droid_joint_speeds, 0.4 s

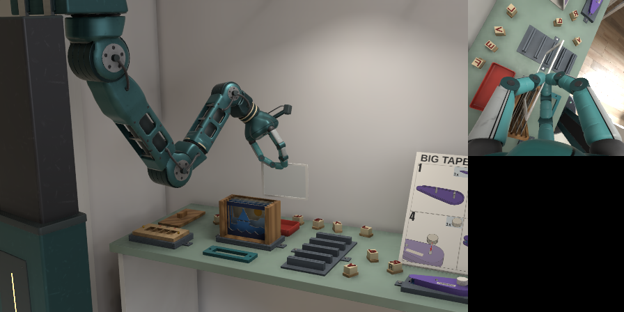R joints 2 28 107 -15 -87 147, 574 -127 234, 11 -55 -83, -98 -21 1, 0, tips 0 -9 152, 6 3 151, -5 3 151. Torso joints 717. Camera -788 -1144 642, 73 64 -22, 65 -76 -2

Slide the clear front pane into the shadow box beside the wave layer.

[-0.45, -0.31, 0.51, -0.34, -0.28, 0.23, 0.73, 0.000, 0.000, 0.000, 0.000, 0.000, 0.000, 0.000, 0.000, 0.000, 0.000]
